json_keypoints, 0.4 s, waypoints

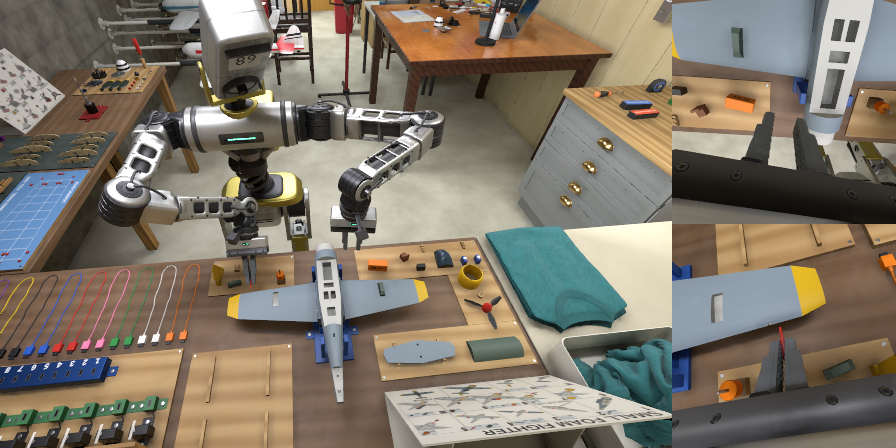R 359 -18 66, 64 -1 -77, -2 -100 0, 5. L 359 271 178, 0 0 -100, -18 -98 0, 24. Base. Camera 913 159 851, -68 8 -72, 12 99 0
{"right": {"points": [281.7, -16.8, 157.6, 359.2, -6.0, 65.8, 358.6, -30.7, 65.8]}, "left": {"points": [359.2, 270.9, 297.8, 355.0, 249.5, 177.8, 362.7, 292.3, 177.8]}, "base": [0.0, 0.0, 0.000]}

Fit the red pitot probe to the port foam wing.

{"right": {"points": [287.4, -4.9, 156.5, 365.1, 6.1, 64.9, 364.6, -18.6, 64.9]}, "left": {"points": [359.2, 271.2, 297.7, 355.0, 249.7, 177.8, 362.7, 292.5, 177.7]}, "base": [0.1, 0.0, 0.000]}
